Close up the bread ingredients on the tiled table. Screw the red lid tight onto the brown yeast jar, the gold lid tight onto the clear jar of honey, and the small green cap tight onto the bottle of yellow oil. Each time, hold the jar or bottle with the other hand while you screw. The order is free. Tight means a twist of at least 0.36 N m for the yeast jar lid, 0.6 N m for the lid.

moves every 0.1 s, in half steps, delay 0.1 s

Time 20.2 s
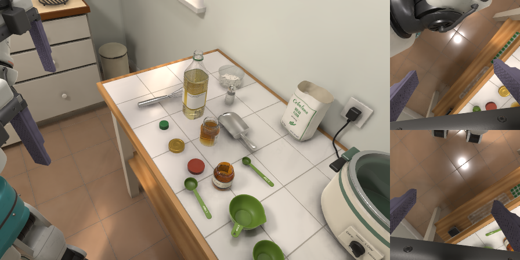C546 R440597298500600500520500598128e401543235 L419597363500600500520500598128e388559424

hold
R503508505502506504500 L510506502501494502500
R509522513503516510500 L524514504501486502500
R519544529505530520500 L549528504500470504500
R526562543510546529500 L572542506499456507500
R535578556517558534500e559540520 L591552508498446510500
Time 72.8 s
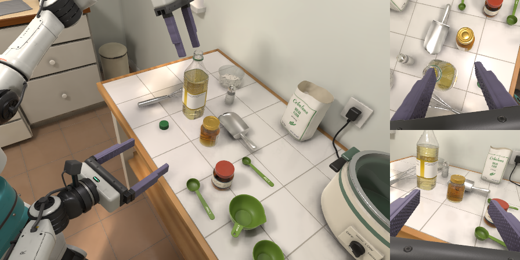C546 R480644358562520576578499437116e441606236 L503610437539589478451500413066e413585435

L498480537498450492500
L499486525499466494500
L500494513498484496500
hold
L500502500500500500500
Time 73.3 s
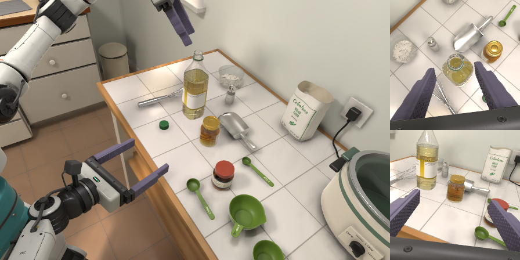C546 R480644358562520576578499437116e441606236 L503605446552585495490500401066e408591438

hold
hold
L506512499
L513526498
L521544496
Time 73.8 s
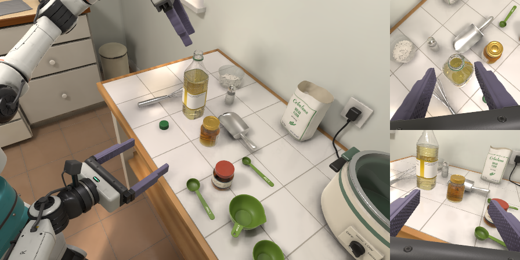C546 R480644359562520576578499437116e441606236 L504605446552585495490500400066e408591438

L530556496
L530556496
L528550497
L523538497
L517528498500500500460
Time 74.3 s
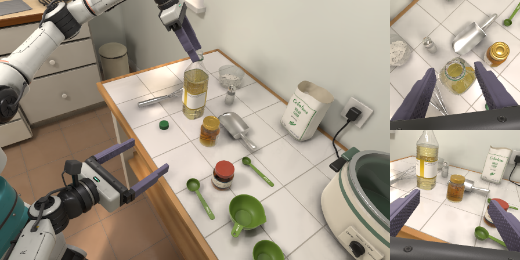C546 R480644359562520576578499437116e441606236 L511620445552585495490500400066e409596439

L511516499500500500460
L504506500500500500460
L500502500500500500460
L500500500500500500465
L500502500500500500500
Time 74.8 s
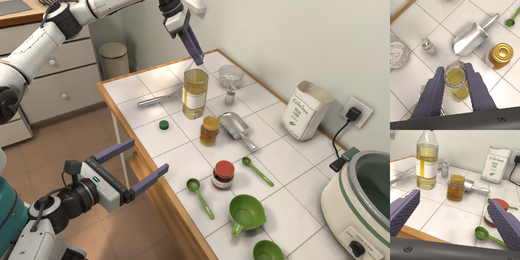C546 R480644359562520576578499437116e441606236 L513623445552585495490500400033e410596439

hold
L500504500
hold
hold
L500490500
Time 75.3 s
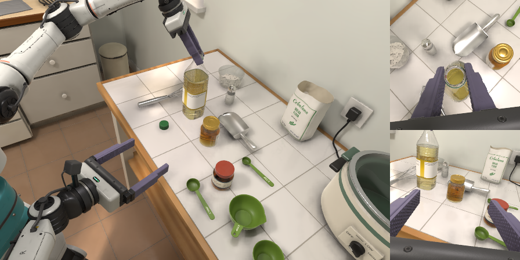C546 R480644358562520576578499437116e441606236 L513623445552585495490500400033e410596439

L497476495
L487460475500496500500
L471450452501494497500
L456462430501490497500
L448478414499488498500
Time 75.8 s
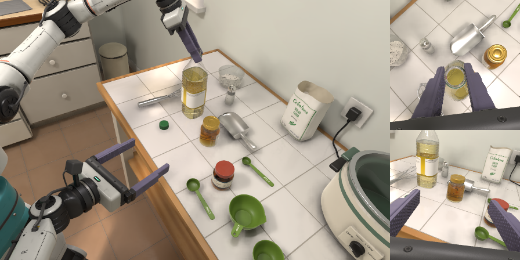C546 R480644359562520576578500437116e441606236 L511618440551586497493501400032e409594439

L448490405497488499500
L453492401497488499500
L462494396498486501500e499486498
L471492394498486501500
L484494392500488500500
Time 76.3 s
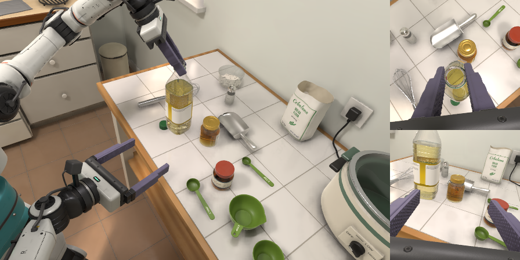C546 R480644359562520576578499437116e441606236 L498616415552585503506500400032e407601440

L495492391500488500500
L502494392500486500500
L505498394499488498500
L506514414499492498500e530436458
L505526439497494499500
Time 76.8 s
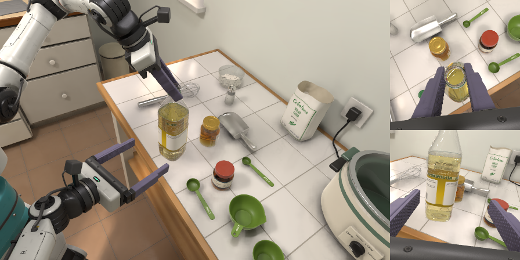C546 R480644359562520576578499437116e441606236 L497616386551585510518501402032e410575431

L503530470498496501500
L501526488
L499512498
L497504499500500500500
hold
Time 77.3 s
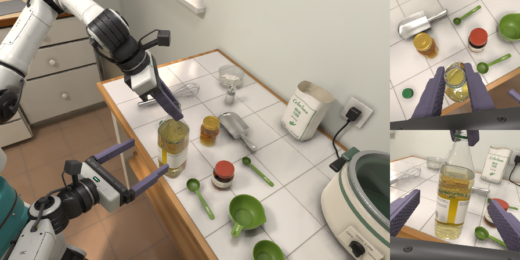C546 R480644358562520576578499437116e441606236 L497623377551585511521500402032e415571427

hold
L500496500
hold
hold
hold
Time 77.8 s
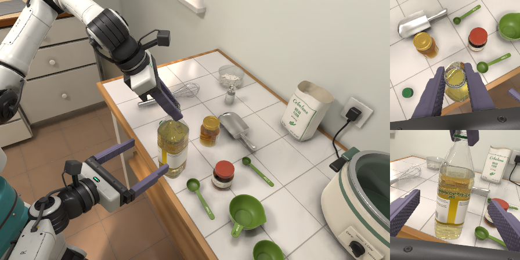C546 R480644359562520576578500437116e441606236 L497623377550586511521500402032e414571427

hold
L497496499500500500500
hold
hold
hold
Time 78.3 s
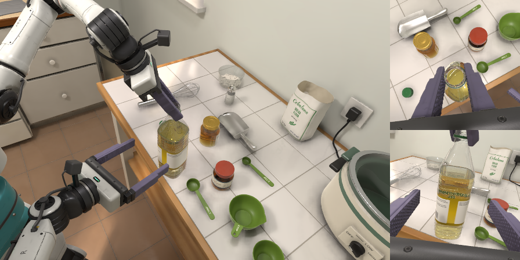C546 R480644359562520576578499437116e441606236 L497623377550586511521500402032e414571427

L500500500500500500534
hold
hold
hold
L500500500
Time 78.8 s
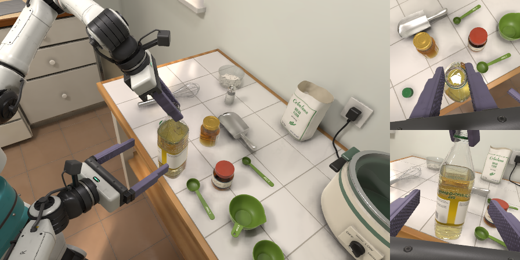C546 R480644359562520576578499437116e441606236 L497623377550586511521500402046e414571427

hold
hold
hold
R510506511 L491490500
R521512523 L478476500500498500500
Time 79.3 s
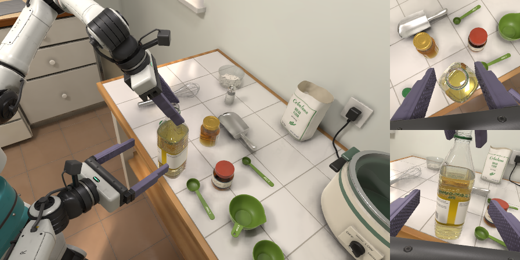C546 R480644359562520576578499437116e441606236 L497623377550586511521500402066e415571427

R533520539501498502500 L450460512498490505500
R542524553501496502500 L425456529496482511500
R544522556 L414482556494468519500
R542518553500498500500 L417520580490458525493
R540514549 L445560590487454527500e492570538
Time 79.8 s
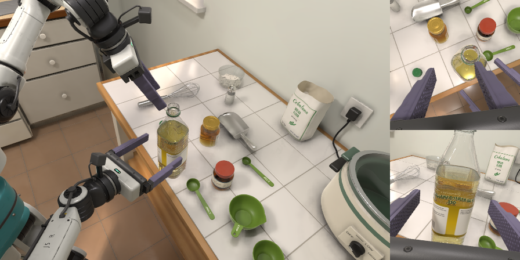C546 R489649370560520577579500438116e442612246 L482615384542589515535499406066e407572430

R534512546500500500460 L478586589487452527500e508580534
R529510539500500500460 L504600585487454524500
R523508529500500500460 L517604579486458521500
R512504514 L521604574486462516500
R503500505500500500460 L525604572485462514500
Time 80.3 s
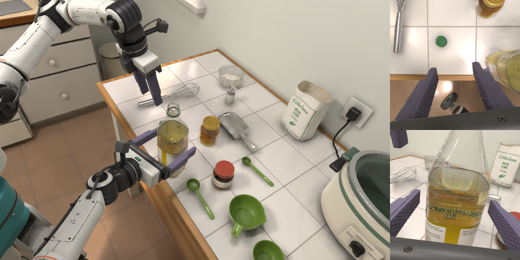C546 R498652381560520578579500439108e441616258 L477636406515598513570499428059e408592439

R500500500500500500460 L525598568484464513500
R502500499500500500490 L523588560487468511500
R502500499500500500490 L516568546490476507500
R501500497500500500490 L512544532493484504500
R504500498500502500490 L509522518
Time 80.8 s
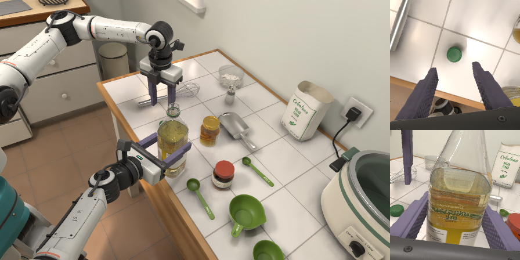C546 R498652382560520578579500439076e441616259 L483660423501600501588500452059e410601440

R502500499500502500490
L502500499502498499500
hold
hold
hold
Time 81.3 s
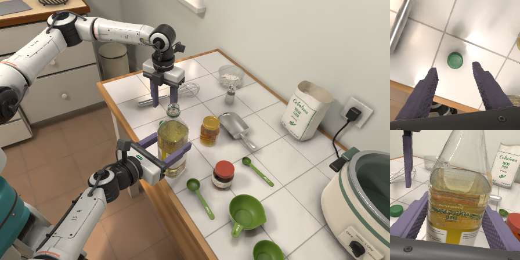C546 R498652382560520577579500438076e441616260 L484663425500600500590500456059e410601440

L500514500
L499530498
L498550496
R501500497 L498562496
L496564497
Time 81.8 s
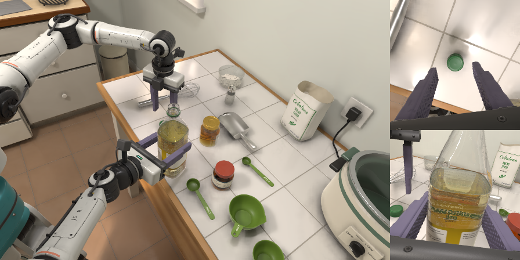C546 R498652382560520577579500438076e441616259 L484667425500600500590500456059e410604440

L499556498
L502544499
L502532499500500500460
L502518499500500500460
L500506500500500500460
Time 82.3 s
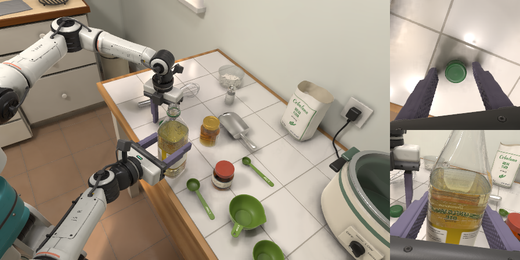C546 R498652382560520577579500438076e441616259 L483682424500600500590500456059e411606440

hold
L499500498500500500460
L502500499500500500490
L502500499500500500490
L500500500500500500490
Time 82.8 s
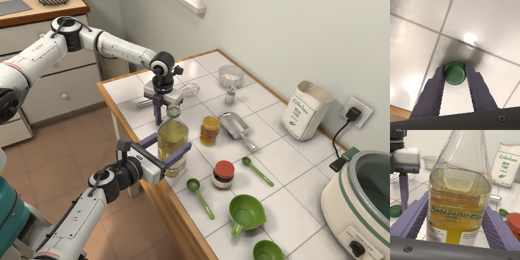C546 R498652382560520577579500438076e441616259 L483684424500600500590500456035e411605440

hold
hold
hold
hold
L500482500
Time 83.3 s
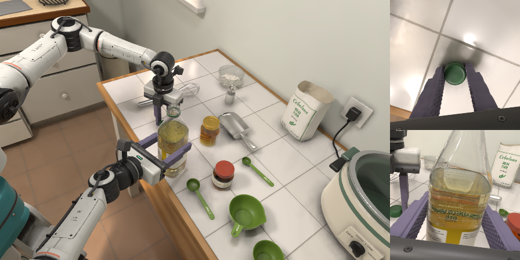C546 R498652381560520577579500438076e441616259 L483684424500600500590500456035e411606440

L499462498
L502436490500496500500e504486498
L504414482501490502500e506462495
L507398470501480502500e510434488
L508392458498472501500
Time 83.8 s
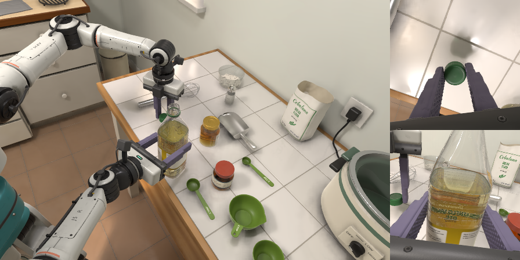C546 R498652382560520577579500438076e441616259 L484671422500600500591500459035e411603440

L510386453498470501500
L511388450498468501500
L513392446500466500500
L514394444500464500500
L514396439498462501500
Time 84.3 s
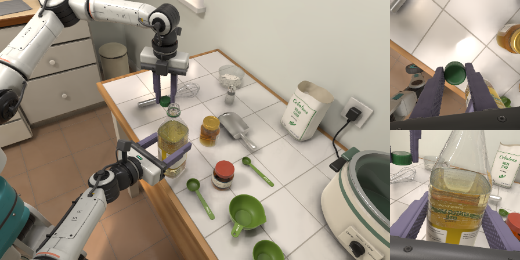C546 R498652382560520577579500438076e441616259 L487640409500600500599500487035e415580432

L515400432498458501500e523432444
L517410422500450500500e527436437
L520422414500444500500
L520442410500444500500
L520464414500446500500
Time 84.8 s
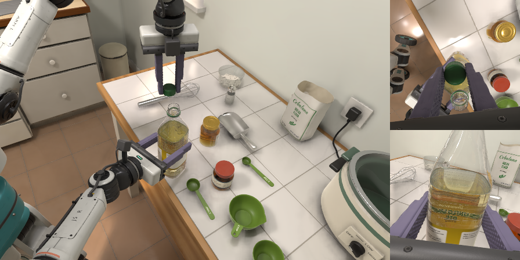C546 R498652382560520577579500438076e441616259 L491615389500600500595500531035e422560415

L515496441499462498500
L508518471497482499500
L502518495497494499500
R500500500 L500508500
L500500500500500500500
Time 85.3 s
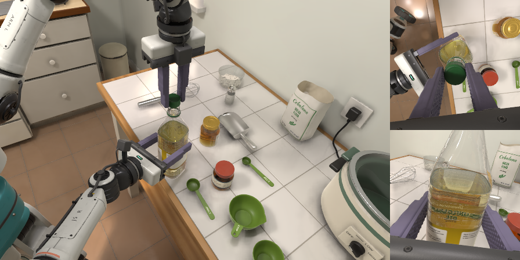C546 R498652381560520577579500438076e441616259 L494613376500600500582500557035e425555405

hold
L500500500
L502506499
L504512500
L503516501
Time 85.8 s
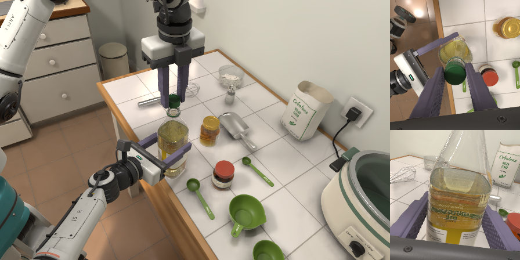C546 R498652381560520577579500438076e441616259 L494613376500600500582500557035e425555405

L500514500
L500510500
L500506500
L500504500
hold
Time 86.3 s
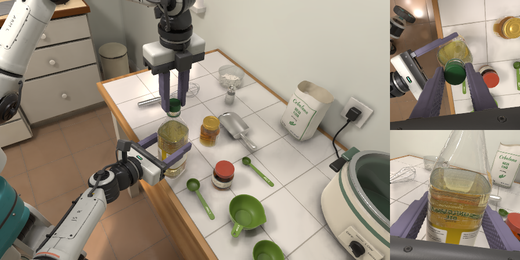C546 R498652381560520577579500438076e441616259 L494616376500600500582500557035e426555406

hold
L500502500
L500508500
L500514500500502500500
L500514500500514500500
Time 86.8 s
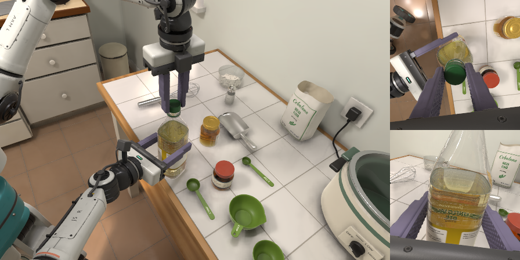C546 R498652381560520577579500438076e441616259 L494617376500600500582500557035e426556406

L500510500500534500500
L500510500500560500500
L502508499500582500500
L500506500499594503500
L500506500499596503500
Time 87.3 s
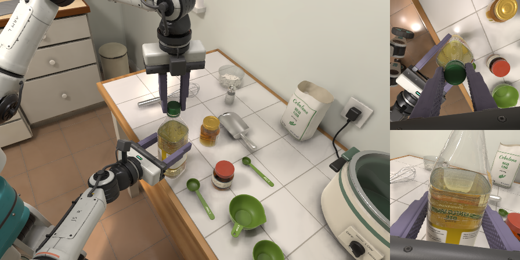C546 R498652381560520577579500438076e441616259 L494619376500600501598499518035e427558408

L500506500500596500500
L499504498500596500500
L500506500501596502500
L500506500501596502500
L498504501500596500500
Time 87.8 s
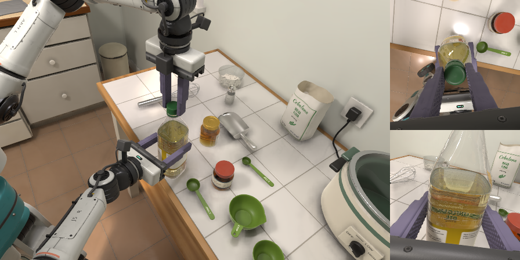C546 R498652381560520577579500438076e441616259 L495619376500600500576500435035e429562411

L498504501500596500500
L498504501501596502500
L498504501501594502500
L498504501501594502500
L498504501501596502500
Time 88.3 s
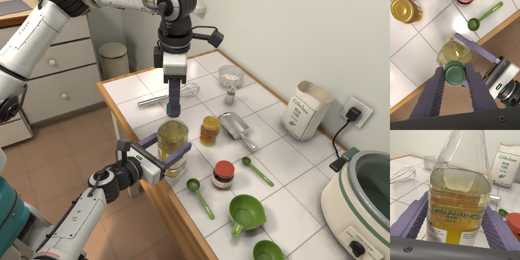C546 R498652381560520577579500438076e441616259 L495619376500600500497500400035e430565413

L498506501501596502500
L498506501500596500500
L497506504500596500500
L499504503501596502500
L499506503503596501500
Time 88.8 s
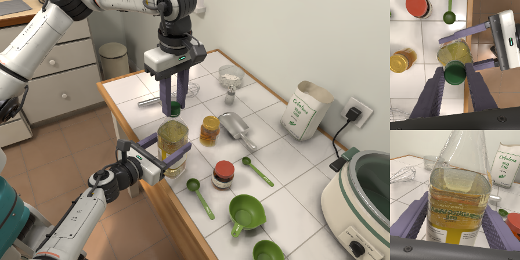C546 R498652381560520577579500438076e441616259 L494619376500600499420500440035e432568414

L499506503502596499500
L499506503500596500500
L499504503500594500500
L501504502502592499500
L501504502502578499500
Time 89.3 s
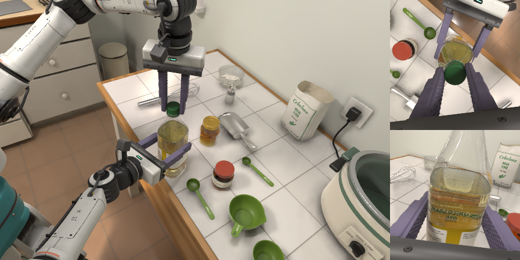C546 R498652381560520577579500438076e441616259 L494619376500600500403500524035e433571415

L502506504500560500500
L502506504500540500500
L501506502500524500500
L501506502
hold
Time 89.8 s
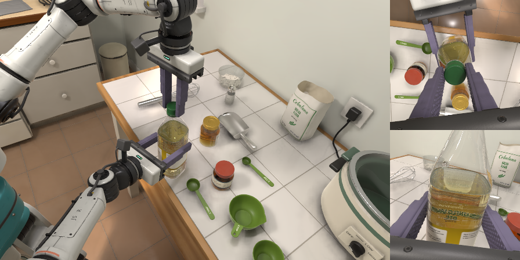C546 R498652381561520577578500438076e441616260 L494619376499600500424500565035e434572415

hold
L501506502500530500500
L501506502500556500500
L501506502500564500500
L501506502499562498500
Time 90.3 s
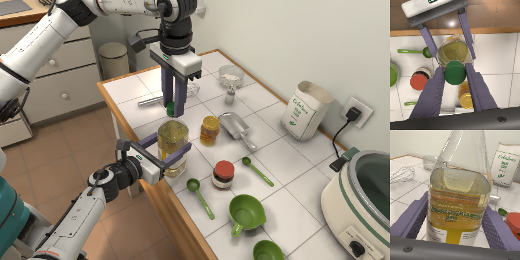C546 R498652381561520576578500438076e441616260 L494619376499600500440500580035e434572415

L501506502500558500500
L498504501501554502500e497498499
L497504499501546502500
L498504501500536500500
L498504501500524500500
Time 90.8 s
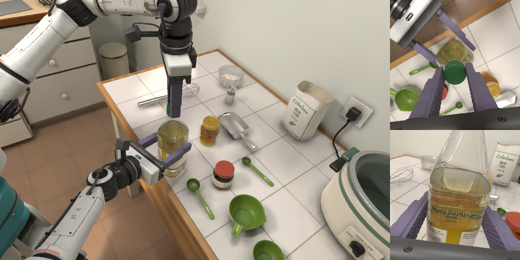C546 R498652381562520576577500436076e441616260 L494619376500600500480500598036e434572415

L498504501
hold
hold
R500500500500500500500 L500500500500500500500
hold
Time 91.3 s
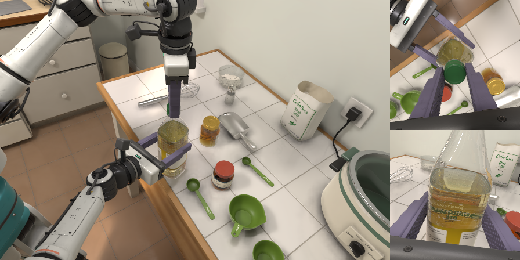C546 R498652381563520575577500436076e441616260 L494619376500600500487500599035e434572416

hold
hold
R500500500500500500540 L500500500500502500531
hold
hold
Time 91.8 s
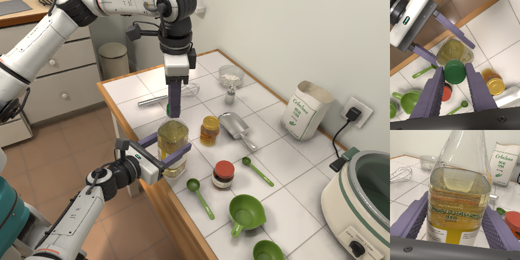C546 R498652381563520575577500436076e441616260 L495619376500600500487500599035e434572416

L500500500500500500500
R498500501500498500500
hold
hold
R491498491500494500500 L498500501499496503500
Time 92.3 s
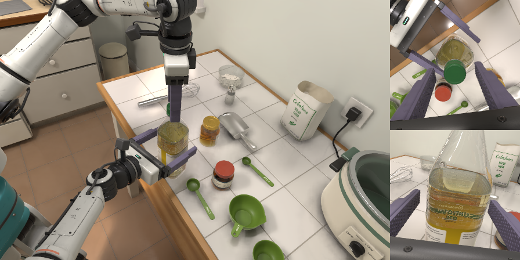C546 R498652381563520575577500436116e441616260 L494619376500600500487500599066e434572416

R482494478500492500500 L496500502499484507500
R470486459 L495502498498458510500
R455480442 L494504496496432513500
R443476426 L495504498492418515500
R437472418 L496504496489412514500
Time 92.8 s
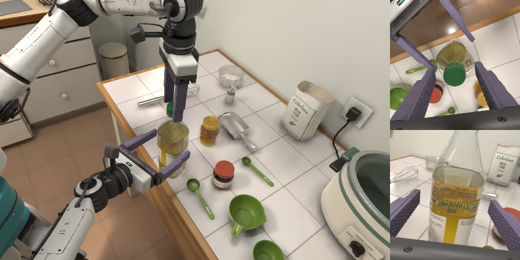C546 R492649373560520577579500439116e442613249 L493620376493600497458500591066e435571414

R437474419 L499504494487412513500e493514517
R444476428 L499504494483412511500
R459484445 L502506495482410509500
R472490462 L504504494480410505500
R484494481 L506504495480410501500
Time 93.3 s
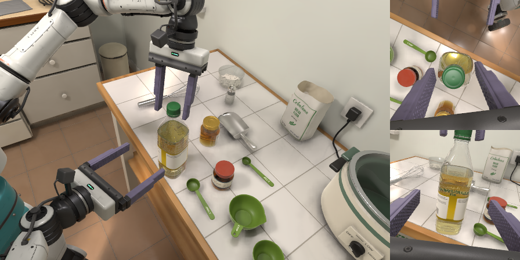C546 R476643353560520577579500439116e440606229 L493621374493597476404500529066e431574419

R495498494 L506504499481410498500
L509504500482412496500
L509504500483412493500e451548545
L510504502484414490500e457552539
L511502504485418487460e464548531
